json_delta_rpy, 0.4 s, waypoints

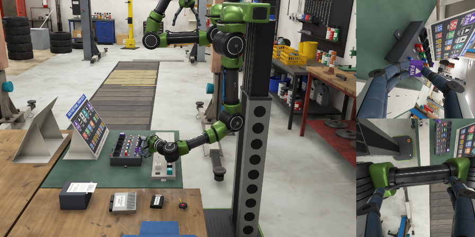R 258 -223 1500, 0 0 -100, 100 0 0, 126, tips 0 -75 146, 12 74 147, -12 74 147. L 502 151 883, 60 -60 -53, 37 -38 85, 22, tips 0 19 144, 12 -20 146, -12 -20 146. Base. Camera 358 1816 1647, -3 -94 -33, -100 2 2

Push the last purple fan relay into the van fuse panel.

{"right": {"position": {"x": 0.1, "y": 0.1, "z": 0.0}}, "left": {"position": {"x": 15.4, "y": -4.2, "z": 18.1}, "rotation": {"roll": 0.0, "pitch": -1.2, "yaw": 10.0}, "grip": 0.06, "thumb": {"thumb_x": 0.0, "thumb_y": -19.5, "thumb_z": -8.6}, "index": {"index_x": 0.0, "index_y": 17.8, "index_z": -6.9}, "middle": {"middle_x": 0.0, "middle_y": 17.8, "middle_z": -6.9}}, "base": {"forward": -0.1, "left": 0.0, "turn_left": 0.0}}
